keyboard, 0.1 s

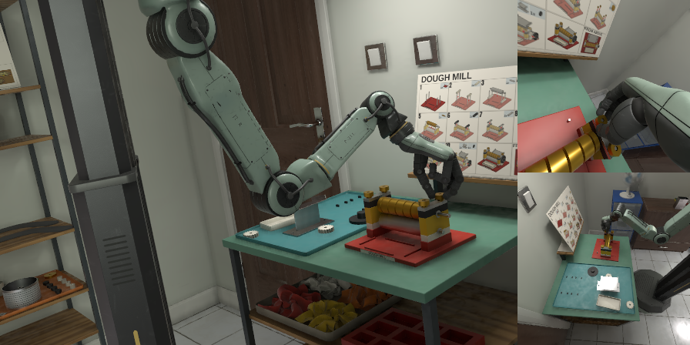R 391 392 1358, 0 100 0, 94 0 -34, 15, tips 16 39 147, 31 72 149, 8 74 149, -13 52 68. Base. Camera 1300, -3 20 98, 99 16 0

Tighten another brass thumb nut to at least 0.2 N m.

> e2 x14 thumb -5 -13 4 index 1 5 2 middle 0 7 3
